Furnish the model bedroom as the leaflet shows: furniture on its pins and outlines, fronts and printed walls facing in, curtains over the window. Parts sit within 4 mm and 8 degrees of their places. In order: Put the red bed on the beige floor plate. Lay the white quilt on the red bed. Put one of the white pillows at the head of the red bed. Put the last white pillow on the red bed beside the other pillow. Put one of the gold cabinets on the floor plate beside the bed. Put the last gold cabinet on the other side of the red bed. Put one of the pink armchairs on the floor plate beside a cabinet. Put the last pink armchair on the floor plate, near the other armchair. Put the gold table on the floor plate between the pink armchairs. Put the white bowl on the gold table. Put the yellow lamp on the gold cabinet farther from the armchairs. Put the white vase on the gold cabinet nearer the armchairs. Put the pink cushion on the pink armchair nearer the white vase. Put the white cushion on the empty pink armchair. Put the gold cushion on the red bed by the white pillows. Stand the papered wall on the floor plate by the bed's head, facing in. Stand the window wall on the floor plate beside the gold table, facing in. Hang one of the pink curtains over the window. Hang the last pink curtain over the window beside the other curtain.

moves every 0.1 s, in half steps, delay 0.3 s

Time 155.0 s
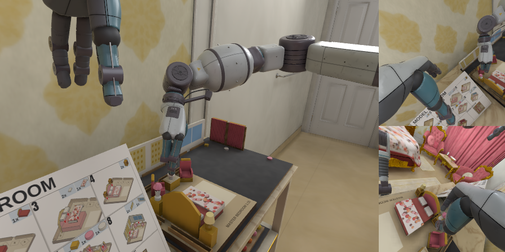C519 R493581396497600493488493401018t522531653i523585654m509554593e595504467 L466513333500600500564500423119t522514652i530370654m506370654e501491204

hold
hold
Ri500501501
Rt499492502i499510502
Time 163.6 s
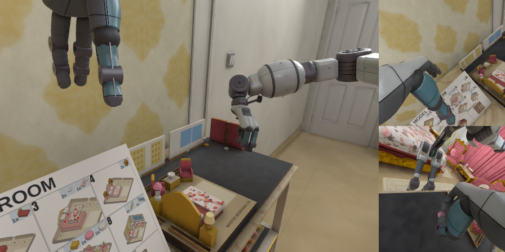C519 R556594456493600493511494401006t524538634i527573636m509555582e661513484 L466513333500600500564500423119t522514652i530370654m506370654e501492204

R407488433e421502493
R406486435500502507500e423500489
R408488436498502508500e422502487
R408488436498502508500
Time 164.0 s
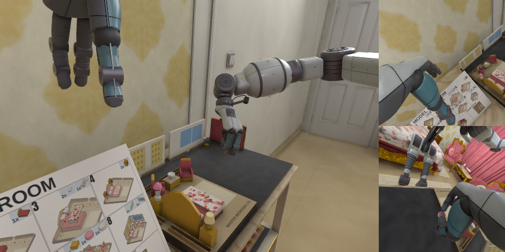C519 R537592443489599492511494401006t524538634i527573636m509555582e645512483 L466514333500600500564500423119t522514652i530370654m506370654e501492204

R408488436498500508500
R407488438499500509500
R409490437499500509500
R409494437
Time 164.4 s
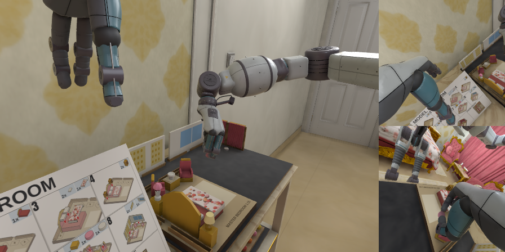C519 R518589429486599492511493401006t524538634i527573636m509555582e628512480 L466513333500600500564500423119t522514652i530370654m506370654e501492204

R412502441500502507500
R417512444500502507500
R426526449499500506500e434518466
R438542456499500506500
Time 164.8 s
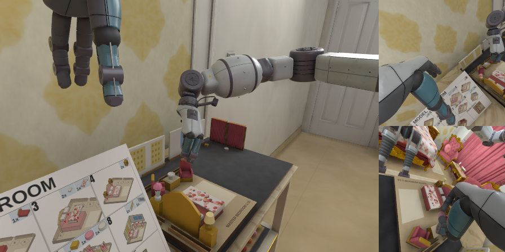C519 R500587416482598491511493401006t524538634i527573636m509555582e610514475 L466513333500600500564500423119t522514652i530370654m506370654e501492204

R453552470
R473558482
R490546494
R498524499
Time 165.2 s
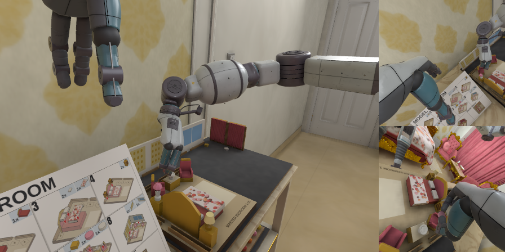C519 R485593406478597491511493401006t524538634i527573636m509555582e596517468 L466513333500600500564500423119t522514652i530370654m506370654e501492204

hold
hold
hold
R500506500502500501500
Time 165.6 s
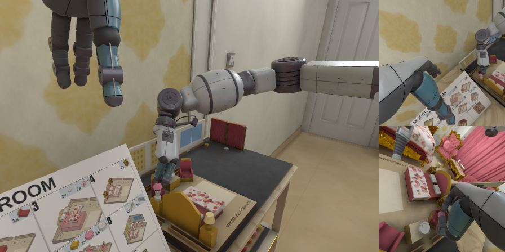C519 R483600405478597491511493401006t524538634i527573636m509555582e592523465 L466513333500600500564500423119t522514652i530370654m506370654e501492204

R498512499503500499500
R498514499
R500514500
R500510500t501504499
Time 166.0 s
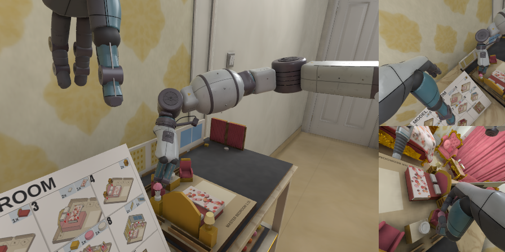C519 R483601405477597492511494401006t524538634i527573636m509555582e592523465 L466513333500600500564500423119t522514652i530370654m506370654e501492204

hold
R500500500
hold
hold
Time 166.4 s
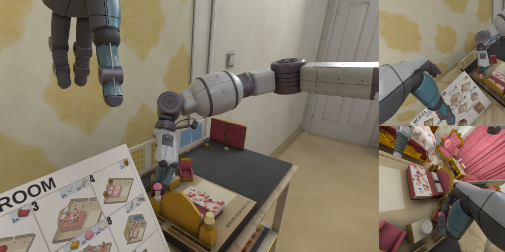C519 R483603405478597492511494401006t524538634i527573636m509555582e591524465 L466513333500600500564500423119t522514652i530370654m506370654e501492204

Rt500502499i500498499
Rt499500500i500499500
Rt500499500i500501500
hold
Rt500498500i500502500
Rt500498500i500502500
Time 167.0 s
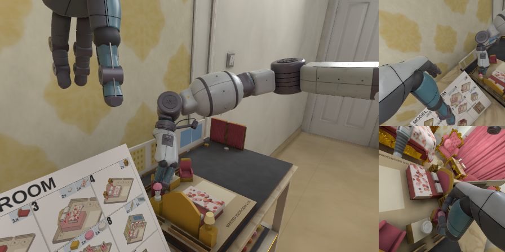C519 R483603405478597492511494401006t524538634i527573636m509555582e591524465 L466513333500600500564500423119t522514652i530370654m506370654e501492204

Rt500495500i499504500
Rt501495500
Rt501495500i500502500
Rt500498500i500501500
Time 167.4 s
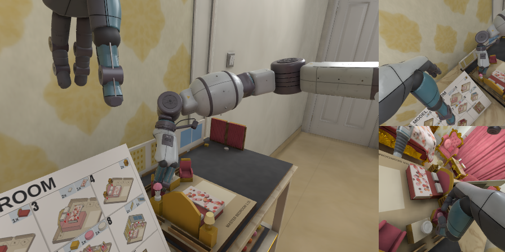C519 R483603405478597492511494401009t524536633i527575636m509555582e591524465 L466513333500600500564500423119t522514652i530370654m506370654e501492204

R501488503t500501500
R503464506t499503500i499502500m500499511
R513444522501496498500t499500500i499507500m500499510
R530444543499490497500m500500509
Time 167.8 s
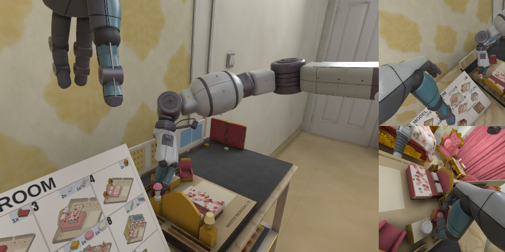C519 R483603405478597492511494401015t525531633i526578636m509555582e591524465 L466513333500600500564500423119t522514652i530370654m506370654e501492204

R546458564500484496500t500498500
R554476581500482493500
R558492590500480493500
R562504595501478491500
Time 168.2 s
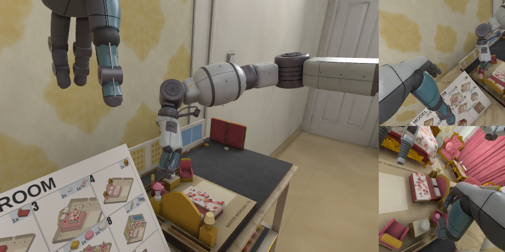C519 R487593410479597491515494401016t524532633i525584636m509554593e594519467 L466513332500600501564500423119t522514652i530370654m506370654e501492204

R565506594502476492500e530492516
R565508594502476492500e531490514
R564508596504478493500
R566510597505478491500
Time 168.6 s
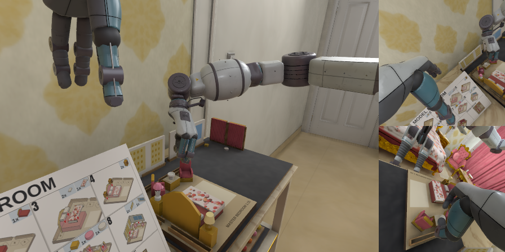C519 R499591429484598489529494405017t524532633i525585636m509554593e602518471 L466513333500600500564500423119t522514652i530370654m506370654e501492204

R566510597505478491500
R566510597503476490500
R564510596505476491500
R564510596505478491500e515492506
